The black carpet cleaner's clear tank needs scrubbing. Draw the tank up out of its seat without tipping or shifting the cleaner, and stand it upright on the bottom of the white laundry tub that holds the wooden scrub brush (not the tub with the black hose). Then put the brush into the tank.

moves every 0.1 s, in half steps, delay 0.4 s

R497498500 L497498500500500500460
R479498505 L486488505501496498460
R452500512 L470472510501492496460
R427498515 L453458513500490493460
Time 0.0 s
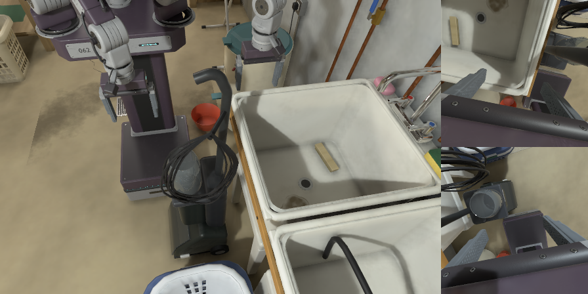C554 R438662394500600500402500482110e403556432 L531658426500600500402500482110e493549458

R413498517 L440450513500486490473
R407498518 L431448509498484489500
R404498519 L420450503497482488500
R401498519 L412458495497480488500
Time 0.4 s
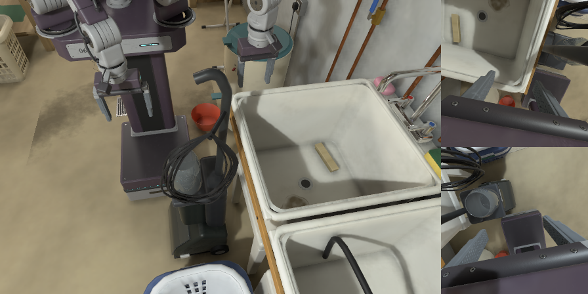C554 R432662395500600500402500482110e401554432 L527655427502600500402502478068e490547460

R401498519 L405466487497478488500
R405498517 L403478476497476488500
R414500516 L405492464497476488500
R425500514 L408504457496476485500
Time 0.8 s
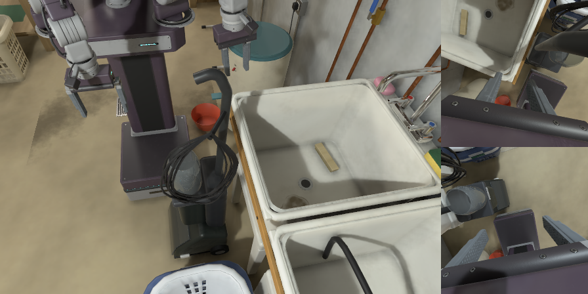C554 R412662399501600500402501482110e390548435 L512644428512599499407511466050e475539468

R433500513 L414514449496476485500
R443500510 L420522443493476485500
R452498507 L428530442492478484500
R469498505 L439534445489480484500
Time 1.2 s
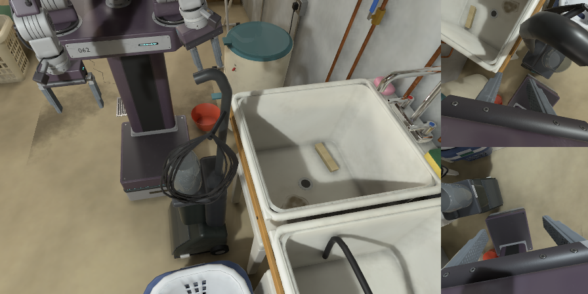C554 R392662403501600500402501482110e379543439 L489641421525597500417522448050e463537471

L451536449490482487500
L467536453490486490500
L480536460492488491500
L490526473494492495500
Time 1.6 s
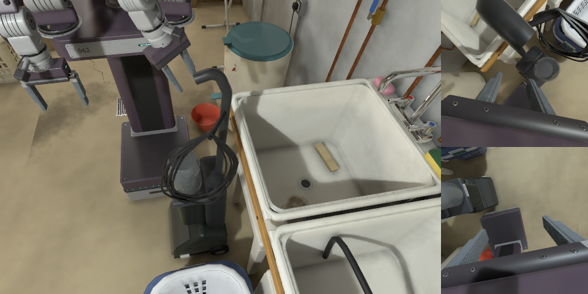C554 R382662404501600500402501482110e375542440 L476646410536593501429529436050e458540460

hold
hold
hold
hold
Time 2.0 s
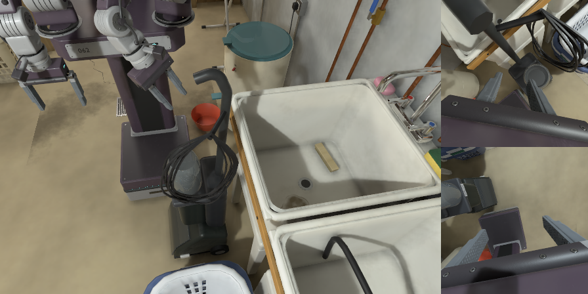C554 R381662404500600500402500482110e374542440 L469654400544590500439530426050e450549446

L500500500
R499498502 L500498500
hold
R500498503
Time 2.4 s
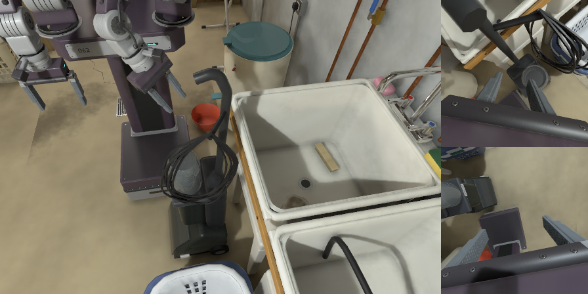C554 R381662405500600500402500482110e374542440 L469654400544590499439529426050e450549446

hold
L500498503
hold
R500502503 L500502503
R500510503e500512500 L500510503e500512500
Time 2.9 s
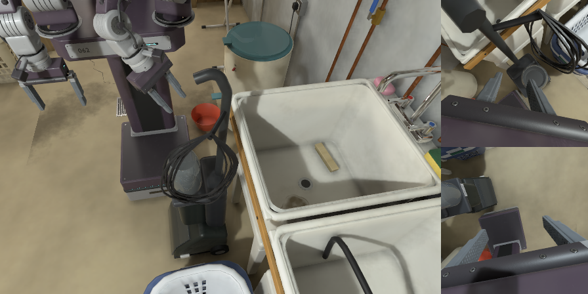C554 R381662405500600500402500482110e374542440 L469654400544590499439529426050e450549446

R500522503e499524502 L500522503e500524500
R499532502e498536503 L500532503e500536500
R500540500e500542500 L502542501e498542499
R502550501e500546493 L502550501e499548494
R500550503e500546493 L500550503e499546494
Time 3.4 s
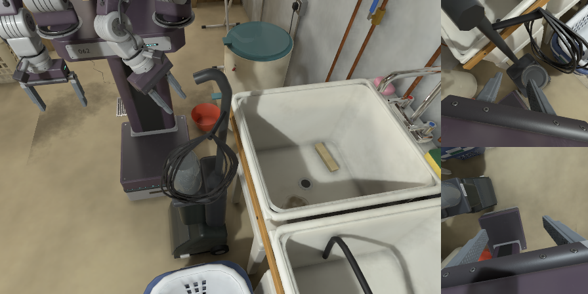C554 R381664405500600500402500482110e374542440 L469655400544590499439529426050e450550445

R500546503e501544496 L499546502e498544496
R499540502e500542500 L499540502e498542499
R499538502e499542502 L499538502e500542500
R502540501e499542502 L500540503e500542500
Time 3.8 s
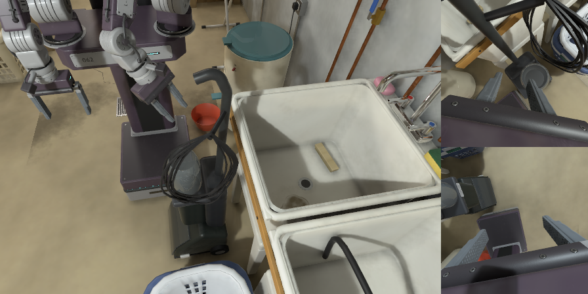C554 R381674405500600500402500482110e375551439 L469665400544590499439529426050e450558445

R502542501e500542500 L502542501e500544500
R502542501e500544500 L502542501e498544499
R499542502e500542500 L499542502e498544499
R499538502e499540502 L499540502e500542500
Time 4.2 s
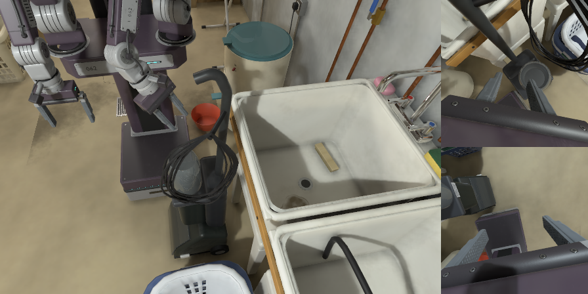C554 R381683405500600500402500482110e375560439 L469675400544590499439529426050e450567445

R500538503e499540502 L500538503e500540500
R502538501e499540502 L500538503e500540500
R500540503e500542500 L502540501e500542500
R499540502e499542502 L500540500e500542500
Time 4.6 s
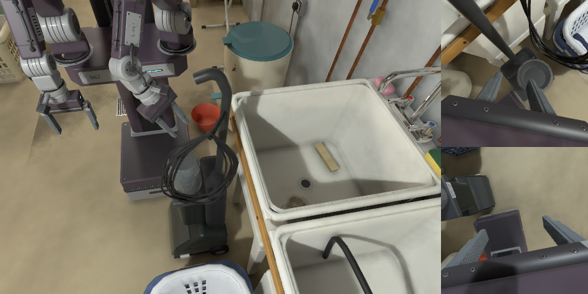C554 R381692405500600500402500482110e375570439 L469684400544590499439529426050e450577445

R500542500e500542500 L499540502e500542500
R502540501e500542500 L500540503e500542500
R500536503e499540504 L500536503e500540503
R500526503e496534512 L502526501e502536507
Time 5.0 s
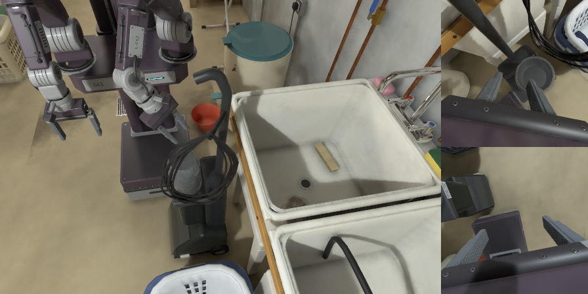C554 R381701405500600500402500482110e375578439 L469693400544590499439529426050e450586445

R499514502e497522510 L499514502e501522506
hold
hold
R502500501 L502500501
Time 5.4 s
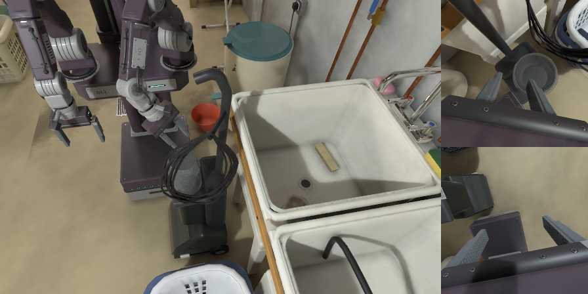C554 R381709405500600500402500482110e375587439 L469701400544590499439529426050e450594445

hold
hold
L514520501
L527540500
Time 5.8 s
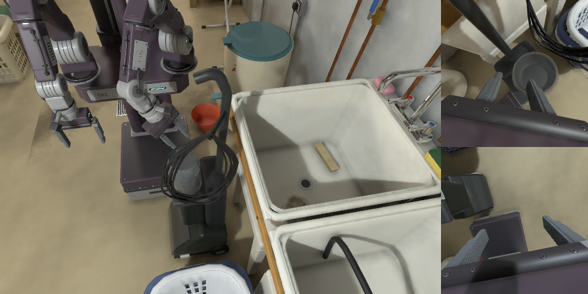C554 R381710405500600500402500482110e374590441 L469702400544590499439529426050e450597446

L533550499
L530548500
L524544501
L522538501498500499500
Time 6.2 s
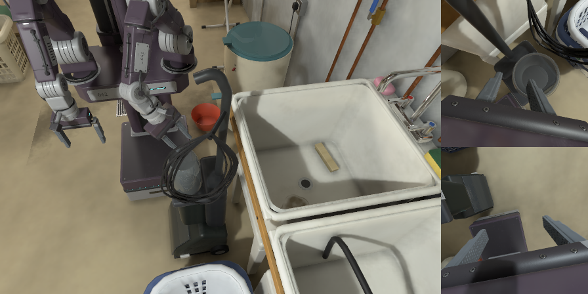C554 R381710405500600500402500482110e374590440 L471705400544590499439529426050e451598445

L517532500
L512526501
L506514502
hold
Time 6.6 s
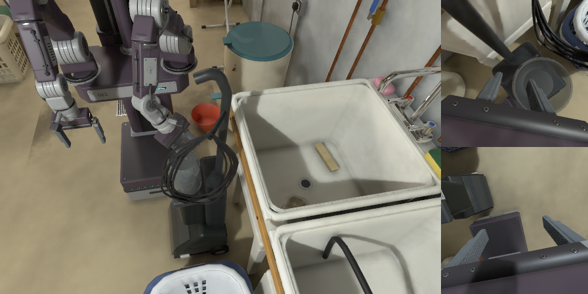C554 R381710405500600500402500482110e374590440 L477715400544590500439529426050e453602439

hold
L500498503500500500460
L502498501500500500460
L502498501500500500460
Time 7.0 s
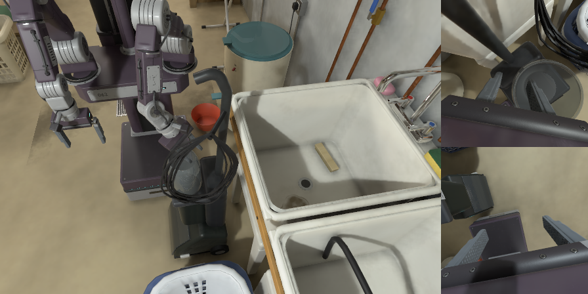C554 R381710405500600500402500482110e374590440 L479720400544590499439529426050e454606435

L499500502500500500460
L499500502500500500488
hold
hold
hold
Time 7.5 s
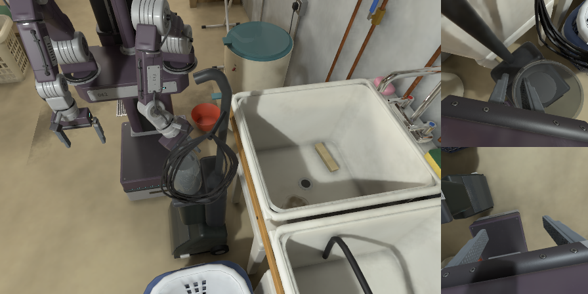C554 R381710405500600500402500482110e374590440 L480720400544590500439529426010e454606435

L500496503
L502488501
L500478500
L500468500
L499462502
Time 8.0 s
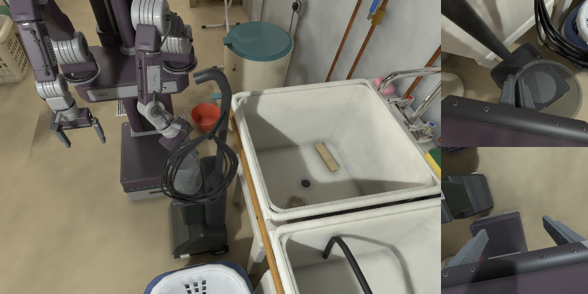C554 R381711405500600500402500482110e374590440 L479720400544590500439529426006e454606435

L499456502
L500456500
L500472500
hold
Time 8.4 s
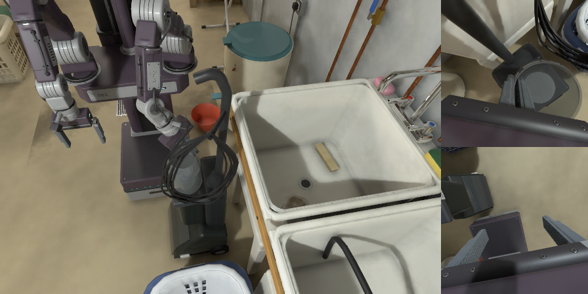C554 R381711405500600500402500482110e374590440 L480716400544590500439530426006e454603437

hold
L501472506
L503442510500502500500
L503424517502504497500
